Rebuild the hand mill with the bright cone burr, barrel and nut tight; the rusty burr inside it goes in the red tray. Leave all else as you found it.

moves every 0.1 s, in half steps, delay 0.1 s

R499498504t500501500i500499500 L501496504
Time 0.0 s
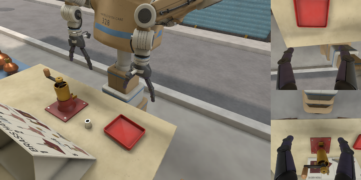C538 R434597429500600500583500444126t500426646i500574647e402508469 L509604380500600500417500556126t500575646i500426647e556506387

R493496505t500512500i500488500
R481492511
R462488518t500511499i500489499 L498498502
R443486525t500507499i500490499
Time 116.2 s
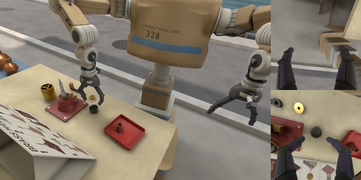C538 R456626386499600498594500467062t500460646i500539647e429526424 L598604349500600500406500534126t500575646i500426647e641506367

R499514502
R499504502503500499500
hold
hold
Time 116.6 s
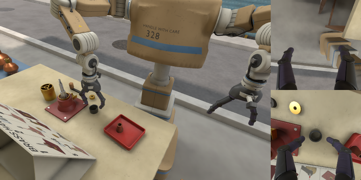C538 R456630386499600500594500467062t500460646i500539647e430530423 L598604349500600500406500534126t500575646i500426647e641506367

hold
R499508502t500505500i500495500
R499518502
R499522502t500505500i500495500
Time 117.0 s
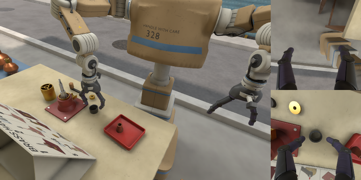C538 R456631386500600500594500467061t500461646i500538647e430530422 L598604349500600500406500534126t500575646i500426647e641506367

R499518502t500505500i500495500
R499512502t500505500i500495500
R499504502t500505500i500495500
Rt500505500i500495500
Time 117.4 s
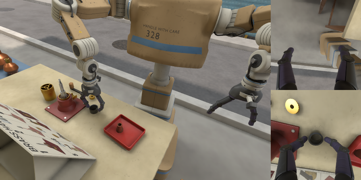C538 R456635386500600500594500467047t500468646i500532647e431533422 L598604349500600500406500534126t500575646i500426647e641506367

Rt500505500i500495500
R501498503t500505500i500494500
Rt500501500i500498500
Rt500504499i500493498
Rt500508497i500488496
Rt500511496i500485495
Rt500511497
R499494502i500485496
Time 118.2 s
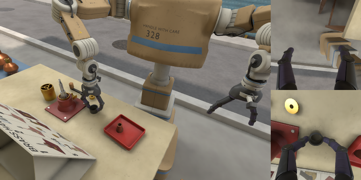C538 R456636386500600500594500467037t500473646i500527646e431533422 L598604349500600500406500534126t500575646i500426647e641506367

R499488502
R501480503
R500470504
R496450503
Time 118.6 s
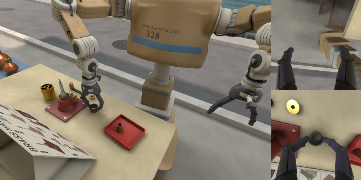C538 R456633386500600500594500467037t500473646i500527646e431532422 L598604349500600500406500534126t500575646i500426647e641506367

R489430504e493452514
R478410505e488440525
R466396506e486436533
R456390508e484436541
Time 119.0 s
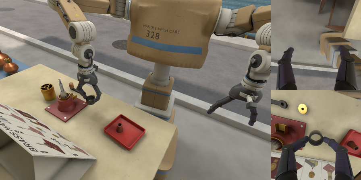C538 R453618387500600500594500467037t500473646i500527646e428523426 L598604349500600500406500534126t500575646i500426647e641506367

R449392509e489440541
R442394510
R437398510
R423414512e500452538
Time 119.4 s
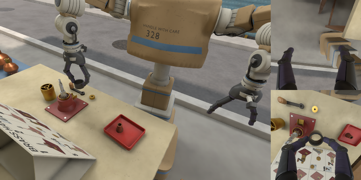C538 R442596388500600499594500467037t500473646i500527646e425510436 L598604349500600500406500534126t500575646i500426647e641506367

R412436513e503462530
R416470513e498484519
R432502511e493506505
R458518509e495512497
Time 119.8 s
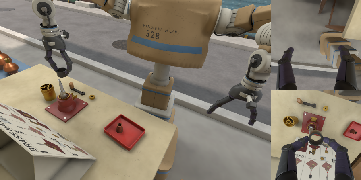C538 R425586390500600500594500467037t500473646i500527646e424503443 L598604349500600500406500534126t500575646i500426647e641506367

R482520505
R496512503
hold
R504498502
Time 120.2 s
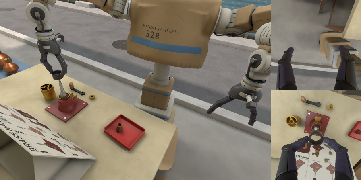C538 R421590391500600500594500467037t500473646i500527646e423506444 L597604349500600500406500534126t500575646i500426647e641506367

hold
hold
hold
R502510501
R502526501
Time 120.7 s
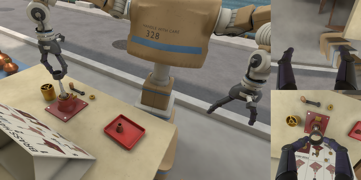C538 R421590391500600500594500467037t500473646i500527646e423506444 L597604349500600500406500534126t500575646i500426647e641506367

R501544503
R501554503
R501562503
R501562503e488548488
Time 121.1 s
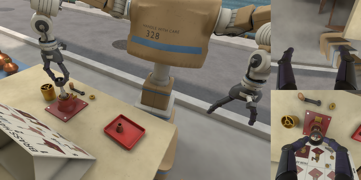C538 R421601391500600500594500467037t500473646i500527646e421510442 L597604349500600500406500534126t500575646i500426647e641506367

R501556503
R501544503
R504534502e494532495
R501526503
